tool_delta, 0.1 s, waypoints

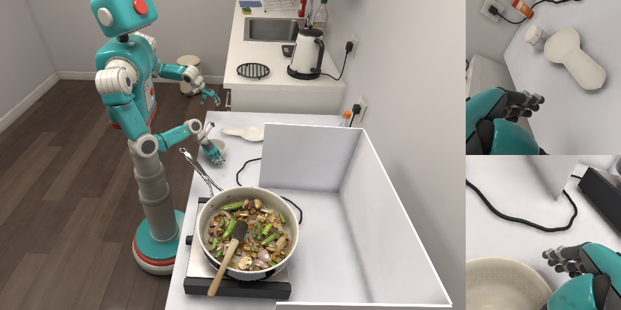R -54 774 873, 30 89 34, 58 12 -81, 63, tips 10 -8 81, 14 69 82, 2 70 83, -9 70 80, -19 69 67. L -101 698 1138, 0 100 0, -100 0 5, 63, tips 10 8 81, 14 -69 82, 3 -70 83, -8 -70 80, -19 -69 68. Camera 813, 1 66 75, 100 -1 0

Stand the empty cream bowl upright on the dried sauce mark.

R513497472t500500499i500500500m500499500r500500501l500500500 L501500500500500500500
